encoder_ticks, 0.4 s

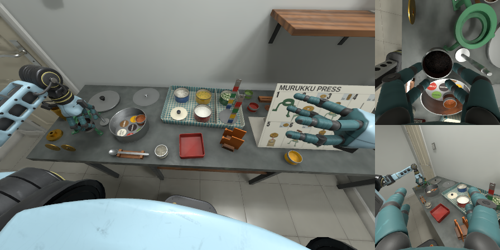R joints -22 51 41 136 130 -64 60, 360 -198 1148, 34 93 -15, 89 -37 -26, 112, tips 19 -66 131, 19 66 131, -19 66 131, -19 -66 131. L joints -32 72 40 107 -104 100 25, 353 507 928, -1 1 -100, 93 36 0, 50, tips 18 33 131, 19 -34 131, -19 -23 130, -19 23 130. Torso joints 685. Base. Head 12 55. Camera 122 15 1374, 56 12 -82, 20 -98 0
1800,2626,2520,3596,3525,1318,2727,112,19,-66,131,19,66,131,-19,66,131,-19,-66,131,1680,2864,2499,3261,869,3189,2337,50,18,33,131,19,-34,131,-19,-23,130,-19,23,130,685,0,0,2048,2183,2675

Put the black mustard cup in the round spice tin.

1800,2626,2520,3596,3525,1317,2726,112,19,-66,131,19,66,131,-19,66,131,-19,-66,131,1684,2899,2467,3274,895,3162,2149,35,19,21,130,19,-15,128,-19,-16,128,-19,16,128,685,0,0,2048,2183,2675
